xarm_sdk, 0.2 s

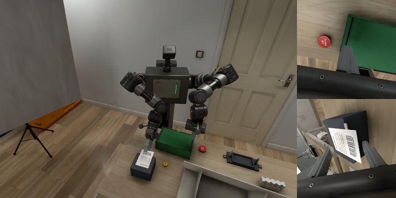R 630 -121 96, 76 -19 -62, -60 15 -79, 67. L 552 160 136, 0 0 -100, -32 -95 0, 0. Base. Camera 1244 -62 871, -83 -6 -55, -7 100 -1
right.set_servo_cartesian([629.6, -120.5, 96.5, -128.2, 0.1, -104.3])
right.set_gripper_position(515)
left.set_servo_cartesian([551.5, 159.7, 135.7, 179.9, 0.1, -18.4])
left.set_gripper_position(0)
base.move(0.0, 0.0, 0.0)

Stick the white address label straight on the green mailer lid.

right.set_servo_cartesian([629.0, -120.2, 96.9, -127.9, 0.2, -104.3])
left.set_servo_cartesian([551.1, 160.0, 135.9, 179.9, 0.1, -18.4])
base.move(-0.2, 0.0, 0.0)
